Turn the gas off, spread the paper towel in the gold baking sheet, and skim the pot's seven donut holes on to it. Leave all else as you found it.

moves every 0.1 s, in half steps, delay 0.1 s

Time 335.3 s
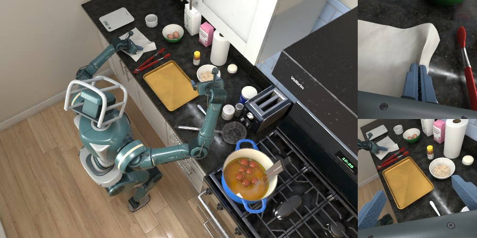C561 R529771453483557580598501520110e522806379 L435860589558568544561500420002e349855524

L488430528
L485424535500496500500
L484420539500494500500
L480418542500494500500
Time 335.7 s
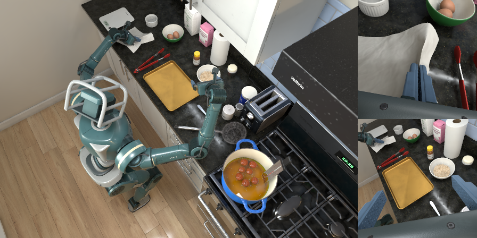C561 R529771453483557580598500520110e522806379 L433846595557568545563500422002e352850528

L478420547500494500500
L478422552500496500500
L479428556
L475432559500498500500
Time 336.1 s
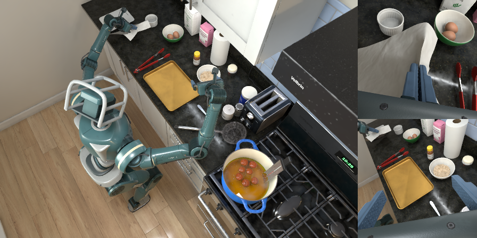C561 R529771453483557580598500520110e522806379 L427827607556569547565499424002e362836534

L474442556
L479452550
L486466538
L490478524
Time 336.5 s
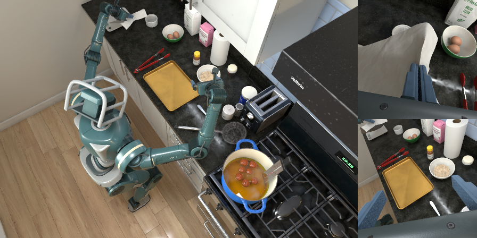C561 R529771453483557580598500520110e522806379 L422816617555569547565499424002e370824536

L495490511
hold
hold
hold
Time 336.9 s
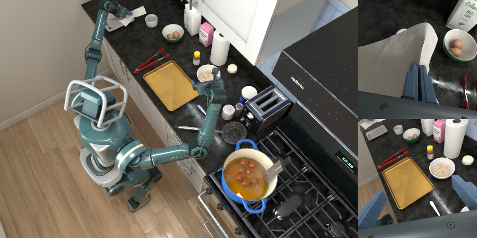C561 R529771453483557580598501520110e522806379 L422815619555569547566499424002e371822536

hold
B500498500
B499495499
B498492499
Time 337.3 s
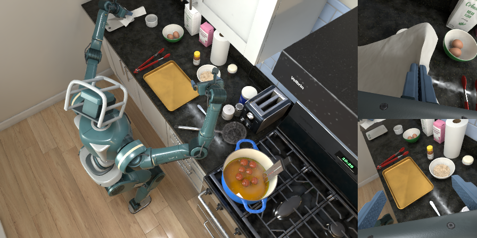C561 R530771452483558580598501520110e522806378 L422815618555569547566499425002e372822535

B497489499
B497486499
B497484498
B496482497
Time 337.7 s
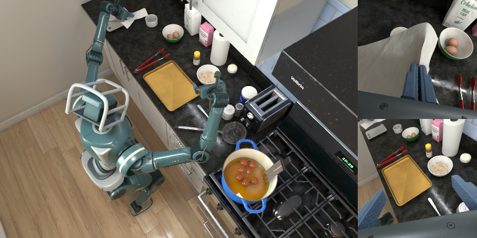C561 R533771446484557580598500520110e525806373 L426815613555569547565499424002e375822530

B495480497
B494477497
B494474497
B494472497
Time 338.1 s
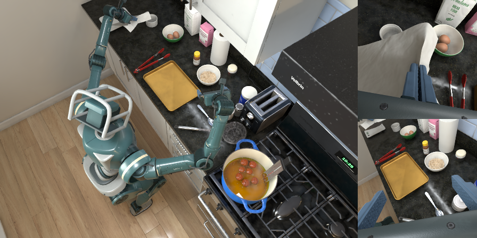C561 R537771436484557580598500519110e529806362 L433815604556569546565499424002e381822521

B494470497
B493469496
B492467496
B492466496
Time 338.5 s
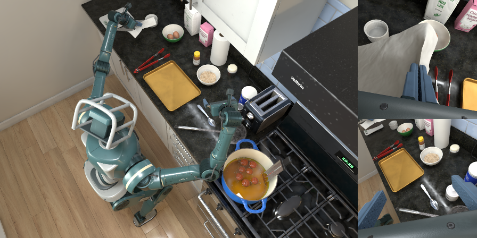C561 R544771422485558580598501518110e535806349 L441815591556569546564499423002e388822509

B492465496
B492463495
B491462495
B491461495
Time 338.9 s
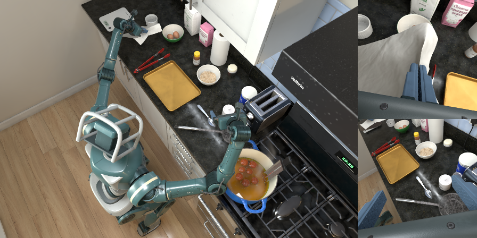C561 R551771408486558581599500517110e540806337 L450815578557569545563499422002e395822498

B491461495
B491460495
B491460496
B491461496
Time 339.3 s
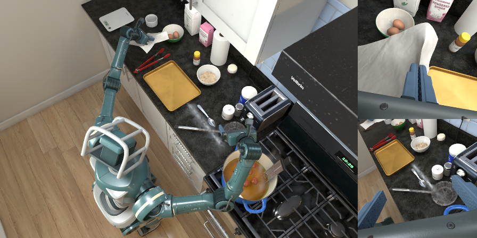C561 R560771387487557581599501515110e549806314 L462815559558569544562499421002e407822479

B491461495
B491461495
B491461495
B491462495
